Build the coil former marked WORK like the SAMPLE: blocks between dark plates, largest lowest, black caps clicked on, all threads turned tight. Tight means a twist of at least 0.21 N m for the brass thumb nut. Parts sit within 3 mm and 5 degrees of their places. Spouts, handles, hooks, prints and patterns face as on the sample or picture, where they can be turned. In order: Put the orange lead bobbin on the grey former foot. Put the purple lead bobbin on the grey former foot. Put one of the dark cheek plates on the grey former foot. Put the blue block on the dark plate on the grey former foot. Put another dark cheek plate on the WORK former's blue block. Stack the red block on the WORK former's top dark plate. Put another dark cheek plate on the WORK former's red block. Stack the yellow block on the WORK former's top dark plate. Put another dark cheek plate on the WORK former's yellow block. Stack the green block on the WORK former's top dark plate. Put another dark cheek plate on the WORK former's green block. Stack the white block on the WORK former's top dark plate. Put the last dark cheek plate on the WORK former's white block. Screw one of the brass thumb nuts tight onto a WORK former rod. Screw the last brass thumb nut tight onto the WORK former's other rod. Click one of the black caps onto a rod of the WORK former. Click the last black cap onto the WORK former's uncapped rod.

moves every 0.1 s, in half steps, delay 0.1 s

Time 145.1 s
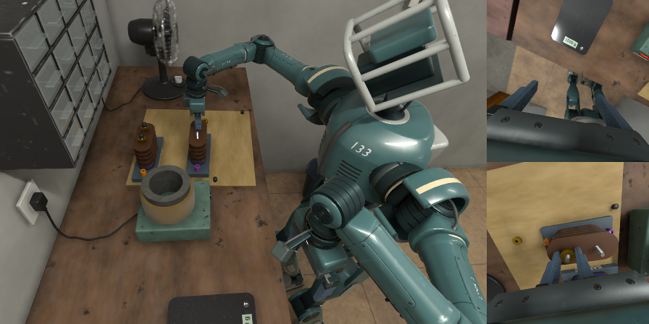C546 R473679461500600500508500400026e526631515 L540645317500600500470500595110e589618268

R500500500500508500500
R500502500500544500500
R500502500500582500500
R500502500500602500500e501496502
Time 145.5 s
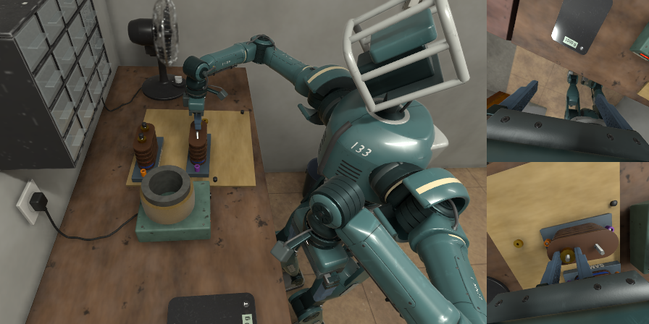C546 R473679461500600500486500401026e526632515 L540645317500600500470500595110e589618268

R500502500500606500500
R500502500498608501500
R500502500498608501500
R500502500498606501500
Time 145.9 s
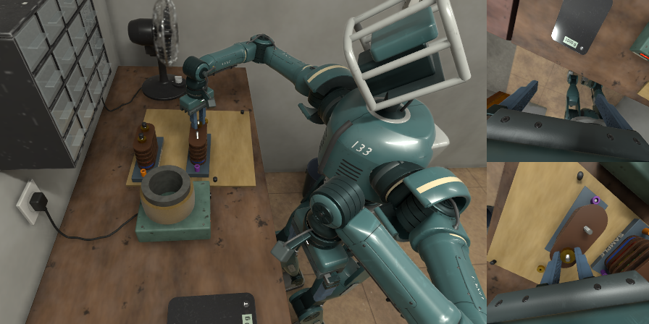C546 R473679461500600500415500448026e526631515 L540645317500600501470499596110e589618268

R500502500498606501500
R499502498498606501500e500494500 Le500502500
R499502498500606500500
R500502500500608500500
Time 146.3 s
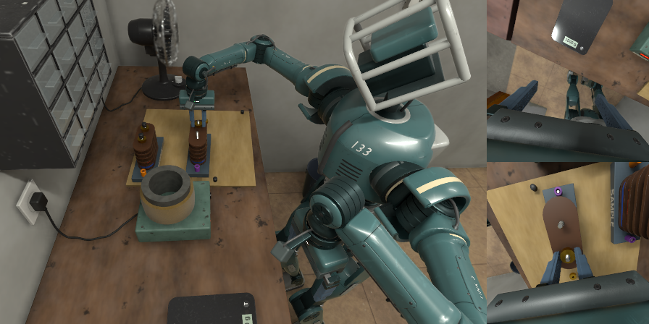C546 R473679461500600500401500513026e526631515 L540645317500600500470499595110e589618268

R500502500499608503500
R500502500501606502500
R500502500500606500500
R499502498500606500500
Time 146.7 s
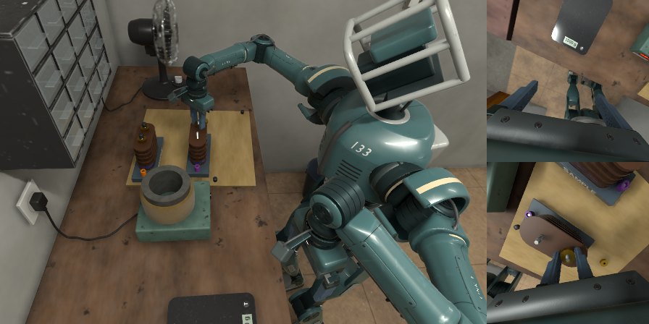C546 R473679461500600500440500580026e526631515 L540645317500600500470500595110e589618268

R500502500500608500500
R500502500500608500500e501494502 Le502500499
R500502500500606500500
R500502500501606502500
